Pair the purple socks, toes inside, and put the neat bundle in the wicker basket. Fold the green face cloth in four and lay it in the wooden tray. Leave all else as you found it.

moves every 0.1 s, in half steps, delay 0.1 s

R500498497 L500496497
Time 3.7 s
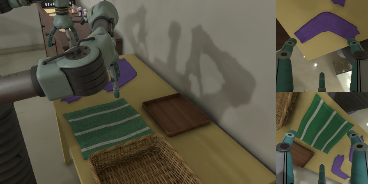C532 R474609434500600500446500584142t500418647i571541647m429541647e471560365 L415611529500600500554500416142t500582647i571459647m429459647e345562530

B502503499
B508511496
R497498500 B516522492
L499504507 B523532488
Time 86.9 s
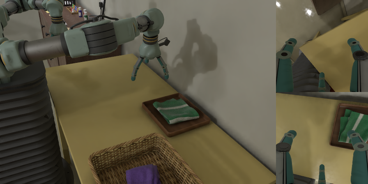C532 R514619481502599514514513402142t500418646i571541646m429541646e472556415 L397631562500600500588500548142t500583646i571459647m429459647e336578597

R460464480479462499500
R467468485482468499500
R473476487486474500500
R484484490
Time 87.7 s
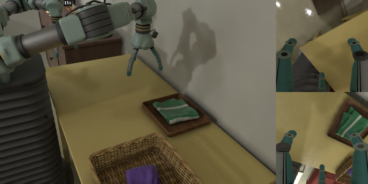C532 R507612478500600500539500408142t500418646i571541646m429541646e470549417 L397631562500600500588500548142t500583646i571459647m429459647e336578597

hold
hold
R497498497
hold
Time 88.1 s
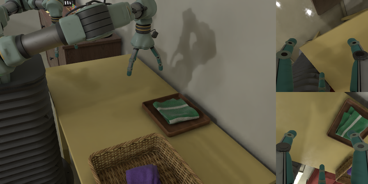C532 R507612478500600500539500408142t500418646i571541646m429541646e470549417 L397631562500600500588500548142t500583646i571459647m429459647e336578597

hold
hold
hold
hold
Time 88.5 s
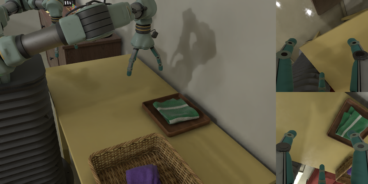C532 R507612478500600500539500408142t500418646i571541646m429541646e470549417 L397631562500600500588500548142t500583646i571459647m429459647e336578597

done
